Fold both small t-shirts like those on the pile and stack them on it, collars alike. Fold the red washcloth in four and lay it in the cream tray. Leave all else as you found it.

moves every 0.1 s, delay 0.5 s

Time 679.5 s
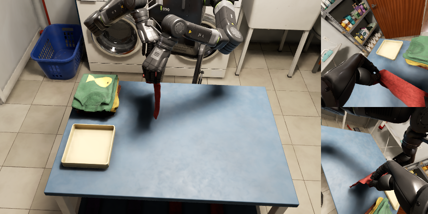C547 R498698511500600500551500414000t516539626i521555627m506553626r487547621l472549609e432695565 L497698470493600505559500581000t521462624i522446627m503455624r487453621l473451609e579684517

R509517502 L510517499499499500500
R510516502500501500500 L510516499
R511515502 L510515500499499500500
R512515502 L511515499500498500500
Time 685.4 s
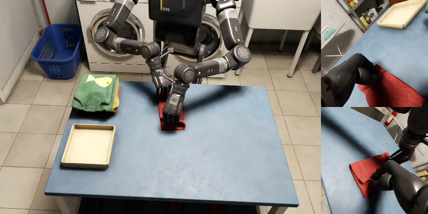C547 R513754507500600500554500416000t516539626i521555627m506553626r487547621l472549609e438722575 L516754467493600503539500592000t521462624i522446627m503455624r487453621l473451609e597714528

R499506502 L499505501500497500500
R499505502501499500500 L499505501500497500500
R499504501
hold
R500501502500499500500
R500500502
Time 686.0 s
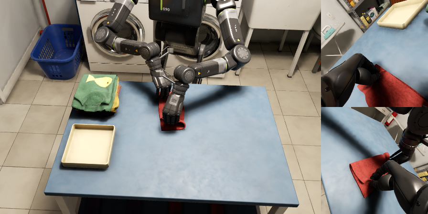C547 R513755507500600499554500416000t516539626i521555627m506553626r487547621l472549609e438722576 L516755467493600503537500593000t521462624i522446627m503455624r487453621l473451609e596714528

hold
hold
R499500503t505544474i497474487m499487493r500502501l500502500 L500502500t501459476i497528486m502506496r500497501l499498501
Rt502522489i499493496m498500497r499512501l498509501 L499502499t497480490i499507497m500493500r499488502l498490501
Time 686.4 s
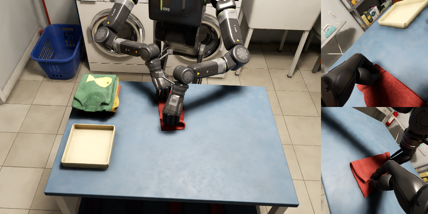C547 R513756507500600500555500417000t516539626i521555627m506553626r487547621l472549609e439722576 L515756467493600503535500594000t521462624i522446627m503455623r487453621l473451609e596715528

R498501504t500493498i499512500m499512499r498525502l499520501 L499502498t494507499i500489500m499478502r499477502l497480501
R498501505t499482499i499515499m500518500r500522500l500521500 L499502497t493517500i499483499m498477502r500478500l500479500
R497500505t499478500i500515498m500518500r501513499l501513499e495498502 L499501497t493521501i499480498m499479500r501486499l501487499
R498499504t499485501i500512498r501505498l501508499 L498500498t495518501i500490499m500490500l501493499
R498499503t500496500i500508498m500507499l501504500 L499499499t497512500i500498499m500497500l501496499
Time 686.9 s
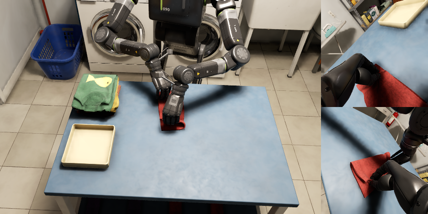C547 R513756507500600500555500417000t516539625i522555627m504553626r487548622l472550609e438722576 L515756467493600503535500594000t521462624i522445627m506454624r487452622l472450610e596715528

R499499503i500501500l501503500 L499499499t498508500i500503500
R498499503i500497501 L499499499t499504500r500500499
R498499503i500496501m500499501 L498499498t501493500r500504499l501504500
R498499503m500497501 L499499498t503481498i500505499m500503499
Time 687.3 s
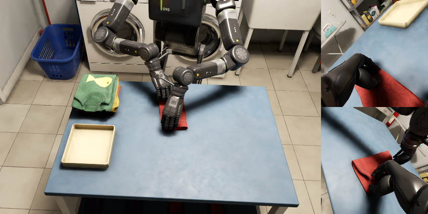C547 R512757509500600500556500417038t515521624i521574625m504573625r487572622l471572609e437722576 L515757465493600503535500594038t515479624i521425626m504427625r487428622l471428609e595715528

R498499503i500498500 L499499498t504472494i500510497m500505498r500503500
R498499503i500498500m500498500 L499499499t503476494i500511497m500506498r500502500l500502500
Rm500498500 Lt499510502i500495501m500498501r500496500l500496500
Ri500498500 Lt498521505
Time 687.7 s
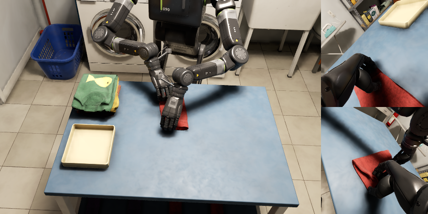C547 R511757510500600500556500417039t515521624i521575625m504576624r487573621l472575609e436722577 L514757464493600503535500594043t513486624i521428626m504427625r487428622l472425609e594714527

Rm500498500 Lt498524505
Lt499517502
L500500501
Ri500501500 Lt500507500
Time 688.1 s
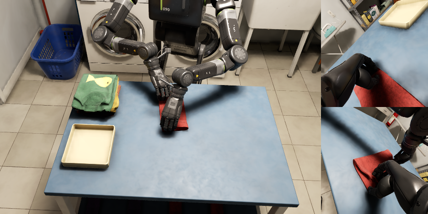C547 R511756510500600500556500417037t515521624i521573625m504574625r487573621l472575609e435722578 L514757463493600503535500594010t517460620i521438623m504432623r487432621l473430609e593714527

Lt500503499
Lt500500499
R499500501 Lt500499500
Rm500501500 Lt500497500
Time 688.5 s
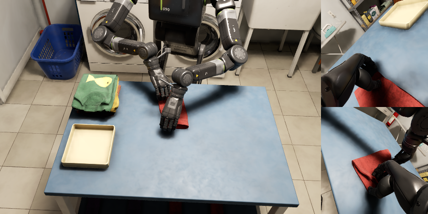C547 R511757510500600500556500417035t515521624i521571625m504572625r487573621l472575609e435722578 L514756463493600503535500594041t514484625i521428625m504428625r487427621l473425609e593714527

Lt500496500
Lt501495500
Lt501494500
Rm501501500 Lt501494500
Lt501494500
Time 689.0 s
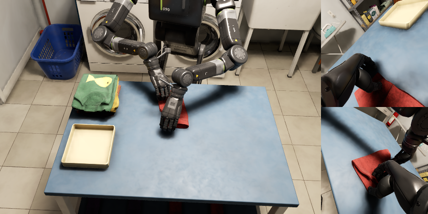C547 R510757510500600500556500417036t515521624i521572625m504572625r487573621l472575609e435722578 L514756463493600503535500594042t514485625i521428625m504428625r487427621l473425609e593714527

hold
R500498501
R500496501 L500497501t500497499
R500493501m499500500 L500494500
R500490501 L500490500e501494497
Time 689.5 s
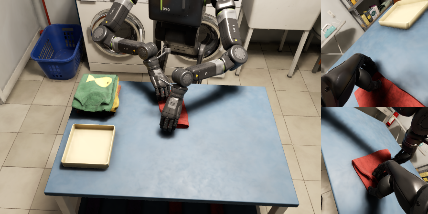C547 R510757510500600500556500417036t515521624i521572625m505572625r487573621l472575609e435722578 L514756463493600503535500594037t515480625i521428625m504428625r487427621l473425609e593714527

R500487502 L500486500e501492496
R500483502 L500482500t500501500
R500482503 L500481500t500502500
R500482502 L500482500
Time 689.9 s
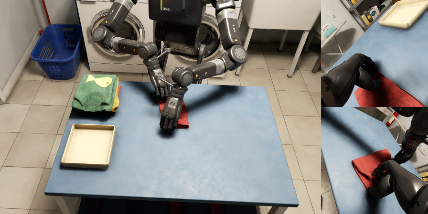C547 R510756510500600500556500417036t515521624i521572625m505573625r487573621l472575609e435722578 L514756463493600503535499594034t516477624i521428625m504428625r487427621l473425609e593714527

R500485502 L500485500
R500489501 L500489500
R500492502 L500492500
hold
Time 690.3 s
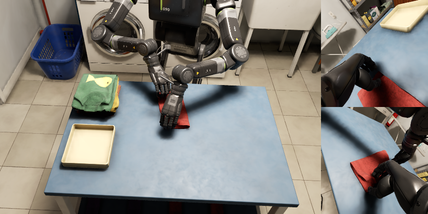C547 R510749511500600500555500417036t515521624i521572625m504573625r487573621l472575609e435720576 L514749463493600503535500594034t515477624i521428625m504428625r487427621l473425609e594711526

hold
hold
hold
R500498500500501500500t500498500i500502500m500502500r500501500l500502500 L502496501
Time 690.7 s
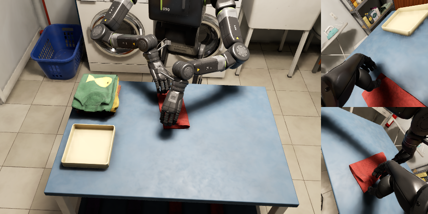C547 R510746511500600500556500417036t515521624i521572625m504573625r487573621l472575609e435718575 L514746462493600503535500594035t515478624i521428625m504428625r487427621l473425609e593709525

Rt500493500i500507500m500507500r500507500l500507500 L506492501499501500500
R501496499500502500500t500489500i500511500m500511500r500511500l500510500 L510488501499502499500
R501496499500502500500i500508500m500508500 L514486501500502499500
R502494498500503500500 L517483501500503499500
R501495497500503500500l500501500 L521481500500504500500
R502494496499503500500 L523480500500504500500
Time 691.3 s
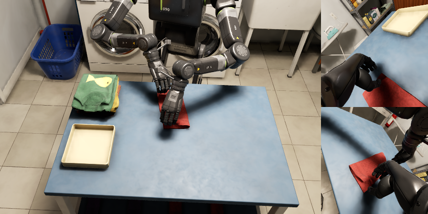C547 R510745511500600500555500416041t515519624i521575625m504575625r487575621l472578609e435718575 L515745462493600502536500593035t515478624i521428625m504428625r487427621l473425609e594709525

R503495496499503500500 L524481500500504499500
R503496496500504500500 L524484501500504499500
R503498495500505500500 L524486501500504499500
R503499494500506500500 L524488501499504499500
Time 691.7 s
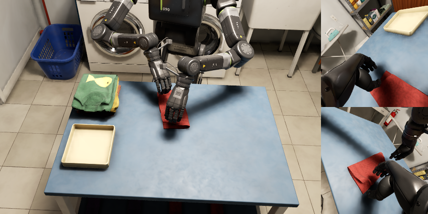C547 R511744510500600500552500414058t515510624i521583625m504583625r487584621l472586609e436717574 L521739462494600502539500592035t515478624i521428625m504428625r487427621l473425609e600706525

R504499493500507500500 L524488502499504499500e521491505
R504499493500507500500 L525490503499504499500
R504499492500508500500 L526489504500504499500
R505499491500508500500 L526490506500504499500
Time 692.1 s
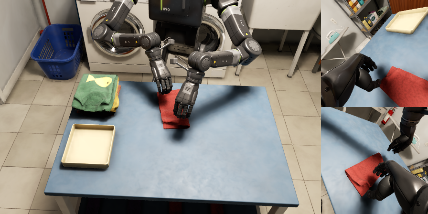C547 R512743508500600500547500412058t515510624i521583625m504583625r487584621l472586609e438717572 L531733462495600503544500590035t515478624i521428625m504428625r487427621l473425609e607703526

R505499490499508500500 L526490507500504499500
R506499490499508500500 L527492507499504499500
R507499489500508500500 L527492508499504499500
R507499488500508500500 L527493509500504499500
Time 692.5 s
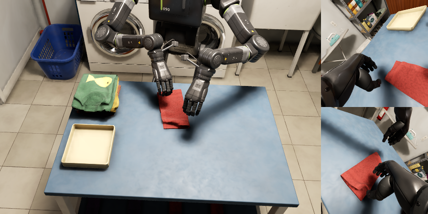C547 R514743505500600500539500408058t515510624i521583625m504583625r487584621l472586609e442717570 L541729463497600501549500587035t515478624i521428625m504428625r487427621l473425609e616700528

R507499487500507500500 L527493510500504499500
R508499487499508500500 L528494510500504499500
R509499486499508500500 L528494511499504499500
R507500487500507500500 L526496510499503499500
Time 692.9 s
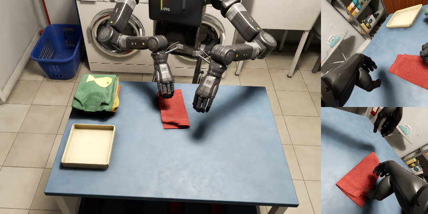C547 R517743499500600500527500404058t515510624i521583625m504583625r487584621l472586609e447717567 L553726465498600501554501584035t515478624i521428625m504428625r487427621l473425609e625699532

R506500489500505500500 L522498509500503499500
R504499492500504500500 L516498507
R503499495499503500500 L510498505500502500500
R501499497 L505498504
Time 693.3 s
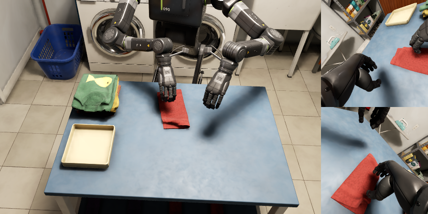C547 R520743494500600500517500401058t515510624i521583625m504583625r487584621l472586609e453716564 L564724469499600500559500581035t515478624i521428625m504428625r487427621l473425609e633696538

hold
hold
hold
hold
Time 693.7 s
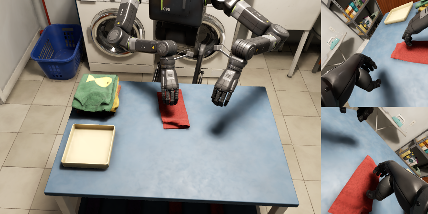C547 R522743491500600500512500401058t515510624i521583625m504583625r487584621l472586609e457714562 L570724471500600500560500580035t515478624i521428625m504428625r487427621l473425609e639695542

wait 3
R500502501
R500505500
R500510500
R499514499
R499519499e501505503
R499522499e501506503
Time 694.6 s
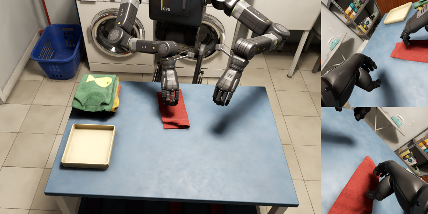C547 R522743490500600500512500401058t515510624i521583625m504583625r487584621l472586609e458715562 L570724471500600500561500579035t515478624i521428625m504428625r487427621l473425609e639695543

R499521499 L499499501
R499518500
R500512500 L499498501
R500509501
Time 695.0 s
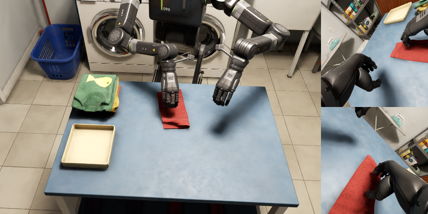C547 R522749489500600500512500401058t515510624i521583625m504583625r487584621l472586609e458716563 L570724471500600500561500579035t515478624i521428625m504428625r487427621l473425609e639694543

R500505501
hold
Rt501501500i500501500
hold
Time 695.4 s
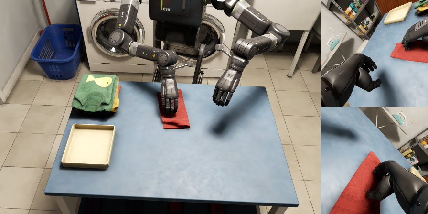C547 R522756489500600500512500401058t515510624i521583625m504583625r487584621l472586609e459719564 L570724471500600500561500579035t515478624i521428625m504428625r487427621l473425609e639695543

Rm501501501
Rt501506500i500495500m501496500r500495500l500496500
hold
Rm500495500r500495500l500496500
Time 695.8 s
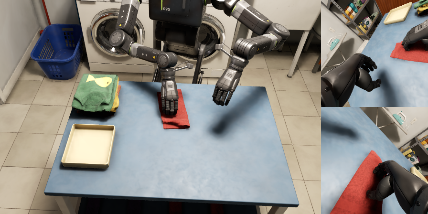C547 R522757488500600499512499401058t515509624i521583625m504583625r487584621l472586609e459719565 L570724471500600500561500579035t515478624i521428625m504428625r487427621l473425609e639695543

R499502502t500505500i500495500m500496500r500495500l500496500
Rt500505500i500495500m500496500r500495500l500496500
Ri500495500m500496500r500495500l500496500
R498502502501501500500t500505500i500495500m500496500r500495500l500496500
Ri500495500m500496501r500495500l500496500
Rt500505500i500495500m500496501r500495500l500496500
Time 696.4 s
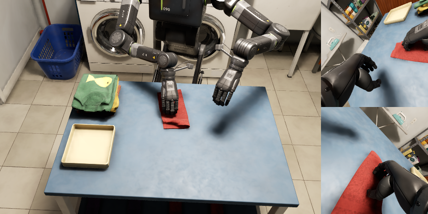C547 R522757488500600499512499401051t515513624i521579625m504579625r487579621l472581609e459719565 L570724471500600500561500579035t515478624i521428625m504428625r487427621l473425609e639695543

Rt500505500i500495500m500496500r500495500l500496500
Rt500505500i500494500m500495500r500496500l500495500
Rt500505500i500494500m500495500r500495500l501495500
Rt500505500i500494500m500496500r500496500l501494500
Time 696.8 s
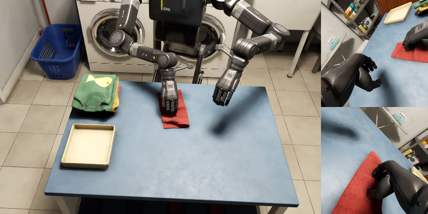C547 R522757488500600500512500401043t515516624i521574625m504574625r487573621l472576609e459719565 L570724471500600500561500579035t515478624i521428625m504428625r487427621l473425609e639695543

Rt500505500i500494500m500495500r500495500l500494500
Rt500506500i500493500r500495500l500494500
Rt500506500i500493500m500496501r500495500l500494500
Rt500506499i500492499m500496500r500495500l500494500
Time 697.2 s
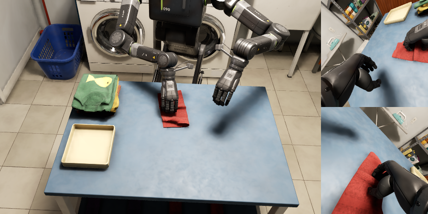C547 R522757488500600500511500401034t515520624i521569626m504569625r487567621l472570610e459719565 L570724471500600500561500579035t515478624i521428625m504428625r487427621l473425609e639695543

R499503502t500507500i500492499m500495500r500495500l500494500
Rt500507500i500492499m500495500r500495500l500494500
Ri500493499m500495500r500495500l500494500
Rt501502499i500493499m500495500r501495500l500494500
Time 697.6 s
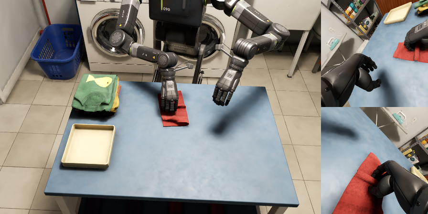C547 R522757488500600500511500401024t515524625i521563626m504564625r487561621l472562610e459719565 L570724471500600500561500579035t515478624i521428625m504428625r487427621l473425609e639695543

Ri500498499m500495500r501494500l501495499
Rm500494500r500494500
Rm500494499
Rm500494500
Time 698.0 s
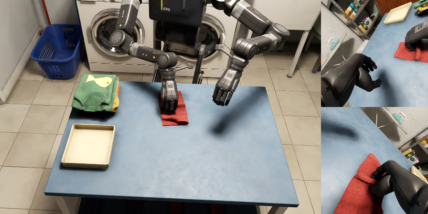C547 R522757488500600500511500401016t514527625i521557626m504559625r487555622l472555610e459719564 L570724471500600500561500579035t515478624i521428625m504428625r487427621l473425609e639695543

Rm500494500
Rt501513497i500495498m500498498l500501500
Rt503531490i499486495m501493496
Rt506545479i498478490m501489493
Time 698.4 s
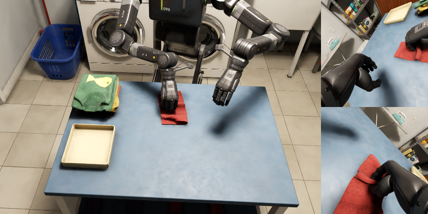C547 R522757488500600500511500401014t515526625i521555626m504554626r487548622l473549609e459719564 L570724471500600500561500579035t515478624i521428625m504428625r487427621l473425609e639695543

Rt507546476i498476488m501487493l500499500
Rt506545475i498475487m501486492
Rt507545475
Rt507545475i498473487m502485493
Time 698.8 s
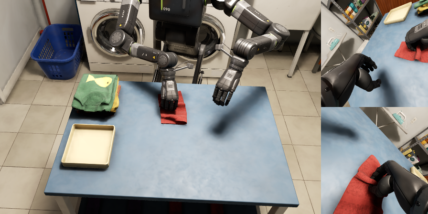C547 R522757488500600500511500401008t515530624i521553625m504551625r487547622l473549609e459719564 L570724471500600500561500579035t515478624i521428625m504428625r487427621l473425609e639695543

R498503502500500500500
Rt507546474i498472486m502484492
R499504502m500484492
Rt507547474i497472486
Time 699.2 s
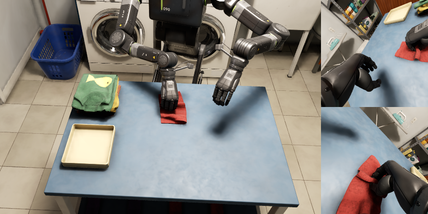C547 R522757489500600500511500401004t514533624i520553625m503551625r487547622l473549609e459719564 L570724471500600500561500579035t515478624i521428625m504428625r487427621l473425609e639695543

Rm502484491
Rt507548473i497472485
Rt507549473
hold
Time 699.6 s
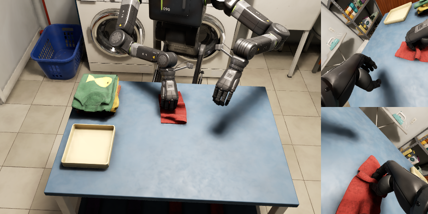C547 R522757488500600499512499401004t515532624i521552626m504550626r487547622l473548609e459719565 L570724471500600500561500579035t515478624i521428625m504428625r487427621l473425609e639695543

hold
Ri497471485
Rt507549472
hold
hold
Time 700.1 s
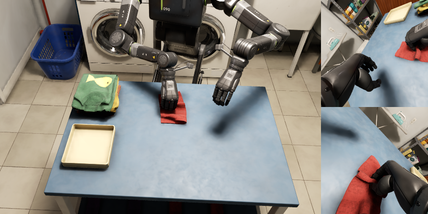C547 R522757488500600499512499401004t515532625i521552626m503550626r487547622l473548609e459719564 L570724471500600500561500579035t515478624i521428625m504428625r487427621l473425609e639695543

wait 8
R499502502
R499499502
R499494502
R499488502t507550472
R499482502
R499478502
R499476501
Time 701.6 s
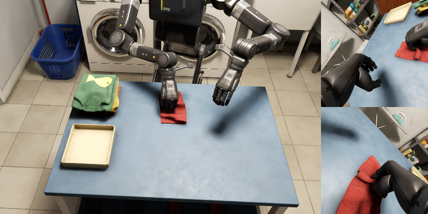C547 R522756488500600500512500401004t515532625i521551626m503549626r487547622l473548609e459719564 L570724471500600500561500579035t515478624i521428625m504428625r487427621l473425609e639695543

R499476501i497471484
R499476501
R499476501
R500476501e500487493
